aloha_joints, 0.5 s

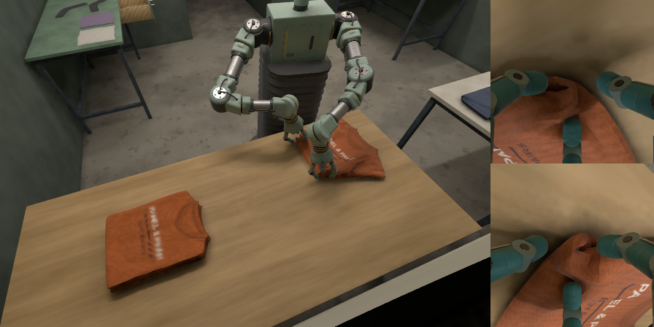R joints 67 33 -87 115 -126 83 131, 388 -37 38, -9 35 -93, -24 90 37, 48, tips 0 -32 146, 28 16 146, -28 16 147. L joints 84 -4 -108 51 -129 96 -44, 615 20 38, 15 25 -96, 29 -94 -20, 48, tips 0 32 147, 28 -16 147, -27 -16 147. Torso joints 370. Base. Camera 1174 -368 893, -61 5 -79, 11 99 -2
[1.459, -0.071, -1.878, 0.883, -2.246, 1.673, -0.775, 0.33, 0.000, 0.032, 0.147, 0.028, -0.016, 0.147, -0.027, -0.016, 0.147, 1.170, 0.577, -1.511, 2.005, -2.208, 1.448, 2.286, 0.34, 0.000, -0.032, 0.146, 0.028, 0.016, 0.146, -0.028, 0.016, 0.147, 0.370, 0.000, 0.000, 0.000]

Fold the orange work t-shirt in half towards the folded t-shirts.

[1.523, -0.031, -1.830, 0.907, -2.174, 1.704, -0.854, 0.34, 0.000, 0.032, 0.147, 0.028, -0.016, 0.147, -0.028, -0.016, 0.147, 1.285, 0.546, -1.520, 2.072, -2.217, 1.582, 2.352, 0.34, 0.000, -0.032, 0.147, 0.028, 0.016, 0.146, -0.028, 0.016, 0.147, 0.370, 0.000, 0.000, 0.000]
